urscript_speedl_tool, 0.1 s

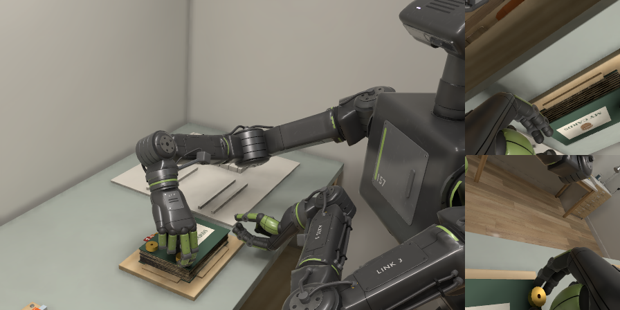R -66 614 812, 0 100 -5, 48 -4 -88, 24, tips 15 28 125, 24 67 125, 6 66 125, -10 40 62, -21 39 58. L 56 590 903, -91 0 42, -4 -99 -10, 14, tips 15 -32 124, 24 -61 125, 6 -61 125, -10 -40 66, -22 -40 59. Base. Camera 1528, 3 42 90, 100 -7 0

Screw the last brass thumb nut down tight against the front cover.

speedl(in_tool([0.002, -0.003, -0.002, -0.07, 0.00, -0.91]), a=5) # right
rq_move(209) # right
set_thumb([0.000, 0.000, 0.000]) # right
set_index([0.000, 0.000, 0.000]) # right
set_middle([0.000, -0.014, -0.007]) # right
set_ring([0.000, 0.000, 0.000]) # right
set_little([0.000, 0.000, 0.000]) # right
speedl(in_tool([0.000, 0.000, 0.000, 0.00, 0.00, 0.00]), a=5) # left
rq_move(217) # left
set_thumb([0.000, 0.000, 0.000]) # left
set_index([0.000, 0.000, 0.000]) # left
set_middle([0.000, 0.000, 0.000]) # left
set_ring([0.000, 0.000, 0.000]) # left
set_little([0.000, 0.000, 0.000]) # left
set_base([0.000, 0.000, 0.00])
